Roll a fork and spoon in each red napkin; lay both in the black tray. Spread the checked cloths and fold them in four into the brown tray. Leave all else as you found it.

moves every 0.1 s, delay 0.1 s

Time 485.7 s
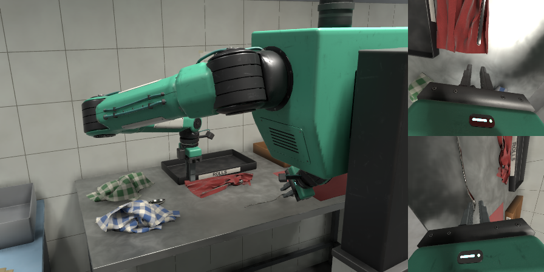C516 R569636535469567567472426561014e642578569 L486628546500600500542500409020e434551472

R490481511485498495500 L513504505500499499500
R487487515485498495500 L513504505500498500497
R486493518486499495500 L512503505
R485500522487499496500 L512503505500499500500
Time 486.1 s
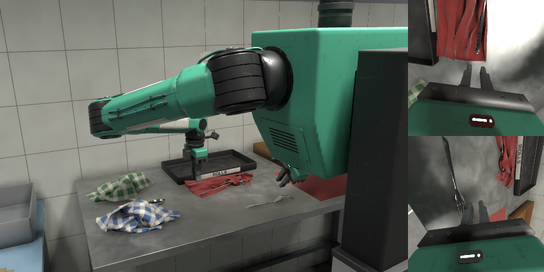C516 R565629540472582551466442574014e647567574 L491629549500600501544501410017e437553476

R483505523487499496500e501477509 L512504506500499500500e507501511
R483507524488500495500 L512504506500499500500e507499511
R483506524488500495500 L512503506500499500500e508502510
R483506523488500496500 L512503505500498500500e508504508
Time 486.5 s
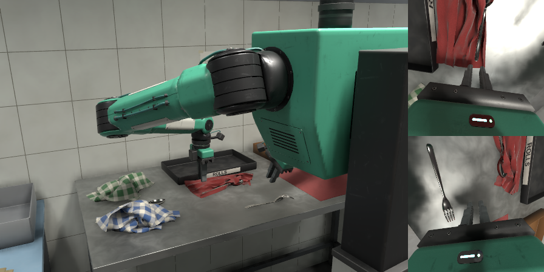C516 R558630550478591534462460583014e647557578 L496631552500600500545500411017e440553481

R483506523488500496500 L513504505
R483506523488499495500 L512503505501499500500
R483506523487499495500 L512504505500499500500
R482505523487500496500 L512504505500499500500
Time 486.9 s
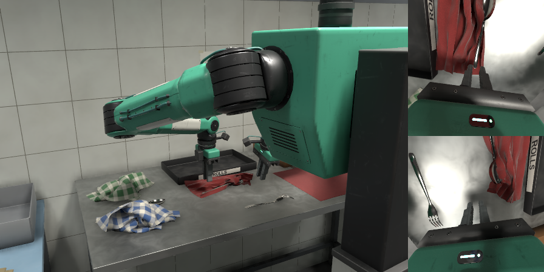C516 R551632561484597516459479589014e644552580 L501632554500600501547501412017e444555484

R484505522488500496500 L512503505500499500500
R487503518491500497500 L510503504500499500500
R490502513494500498500 L507502503
R495502506497500499500
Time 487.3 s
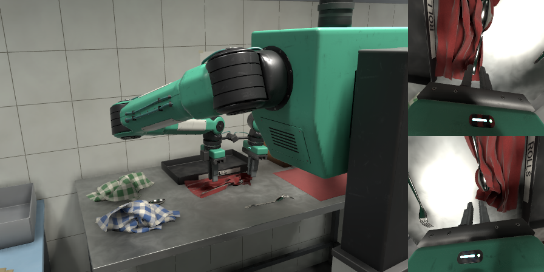C516 R544634571489599499459497591014e637551581 L506633557500600500549500413017e447557488

R499501501
hold
L501501499
R501501499500500500520
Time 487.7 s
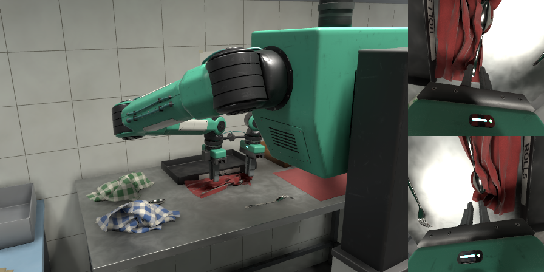C516 R543634573490599496459500591014e636551581 L507634557500600500549500413017e448557488

R501503500 L500504499
R500506500 L499506498
R500509499 L499509498
R500511499 L498511498
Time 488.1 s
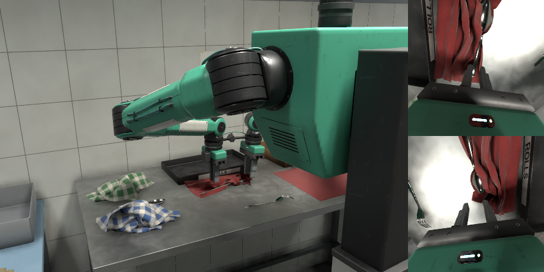C516 R543635573490599496459500591034e636552581 L507635557500600500549500413017e448558488

R500512500 L498513498
R500512500 L498513498
R501511500 L499513498
R501511500e496502500 L499512498
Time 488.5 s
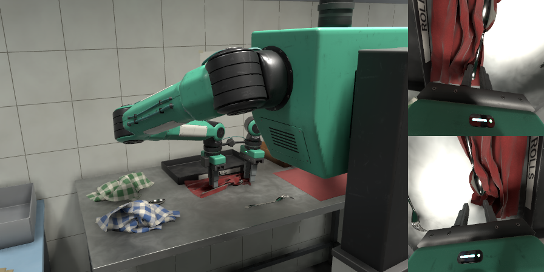C516 R543640573490599496459500591034e635555580 L506639557500600500549500413017e449560487

R500510499 L498510498501499500500
R500507499 L498508499
L499504499500500500497e500498501
hold
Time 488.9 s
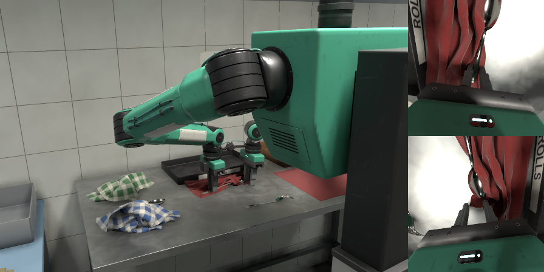C516 R543644573490599496459500591034e634556580 L505644556500600501549501413017e449562486

hold
L501501499
hold
hold
L500500499500500500503
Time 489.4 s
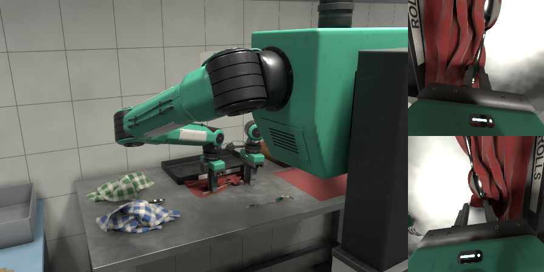C516 R543644573490599496459500591034e634556580 L505645556500600500549501413014e449562487

hold
hold
R501502499500500499497 L500500500500500500497
hold
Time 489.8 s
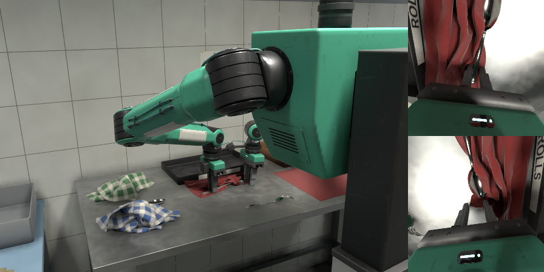C516 R543644573490599496459500591034e634556580 L505644556500600500549500413016e449562487

R501502500500500500497 L501501499500500500497
L501501499
R501502499500500500497 L501500499500500500497
hold
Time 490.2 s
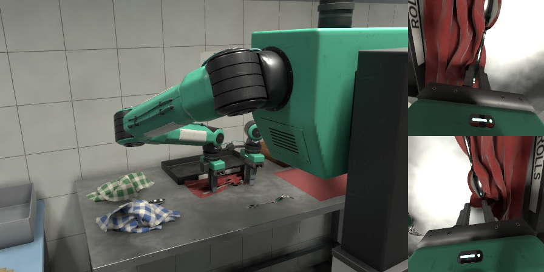C516 R543644573490599496459500591026e634556580 L505644556500600500549500413011e449562487

R501502499500500500497
L500501499
R501502499499500499497
hold
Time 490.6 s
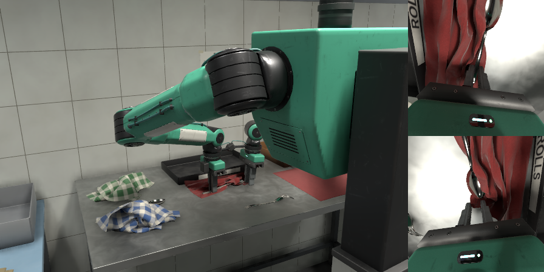C516 R543644574490599496458499591020e634556580 L505644556500600500549500413010e449562487

R501502499500500500497
hold
R501502498500500500497
hold
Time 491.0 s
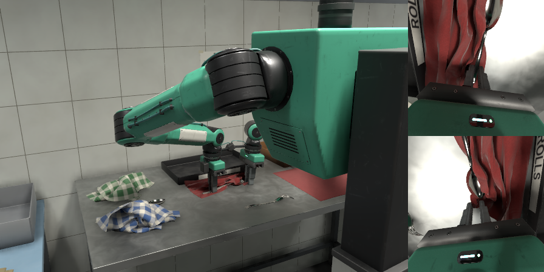C516 R543644574490599496458500591014e634556580 L505644556500600500549500413010e449562487

R501502499500500500497
R501502499
R501502499500500499497
hold
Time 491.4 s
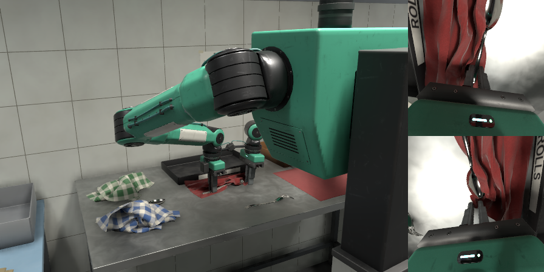C516 R543644573490599496458500591007e634556580 L505644556500600500549500413010e449562487

R501502499500500500497
hold
hold
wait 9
R501502499500500500497 L500500500501500500497
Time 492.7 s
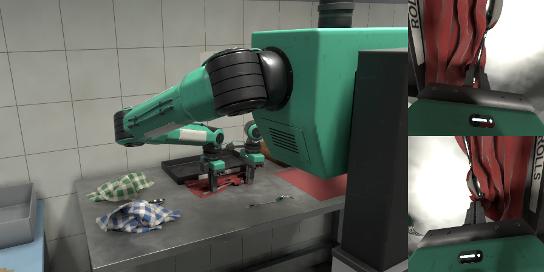C516 R543644573490599496458500591003e634556580 L505644556500600500549500413010e449562487

hold
L500501499500500500500
R501502499500500499505
hold
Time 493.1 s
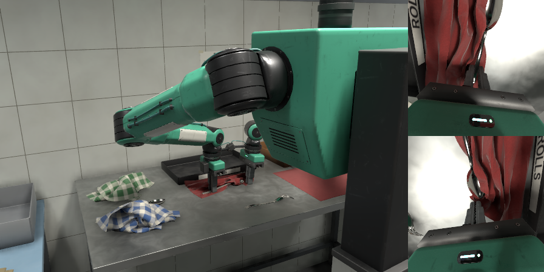C516 R543644573490599496458500591002e634556580 L505645556500600501549501413010e449562487

R501502499500500500500
hold
hold
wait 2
R502501500500500500492 L500498499500500500496
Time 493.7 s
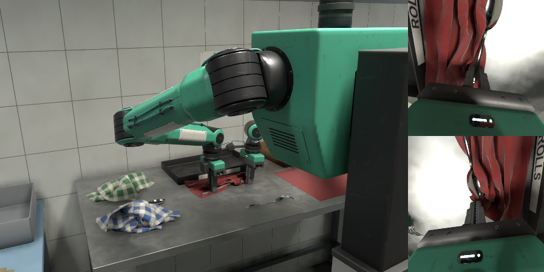C516 R543644573490599496458500591002e634556580 L505645556500600500549501413010e449562487

R504500501 L500496499
R506498502 L499493499
R507496503 L499492499
R507496503 L498491498
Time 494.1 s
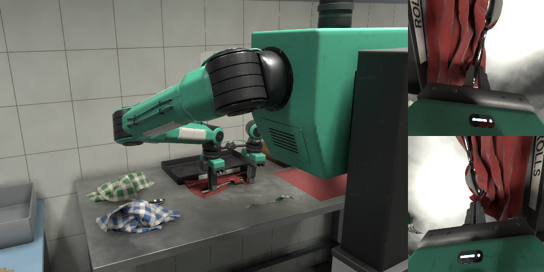C516 R544643574490599496458500591002e636555580 L505642556500600500549500413010e449561487

R507497504 L497492497
R508498505 L495493496
R508498505 L493494496
R507499504 L493496496
